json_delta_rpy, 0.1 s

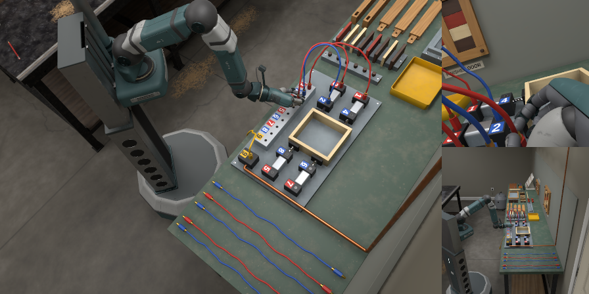R 631 -208 909, 84 24 -48, 32 -94 10, 0, tips 19 37 104, 20 54 106, 7 43 70. Base. Camera 326 -1014 2100, -3 50 -87, 96 -22 -16

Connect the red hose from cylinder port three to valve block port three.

{"arm": {"position": {"x": -0.9, "y": 0.4, "z": -5.2}, "middle": {"middle_x": 0.0, "middle_y": 0.0, "middle_z": -1.7}}}
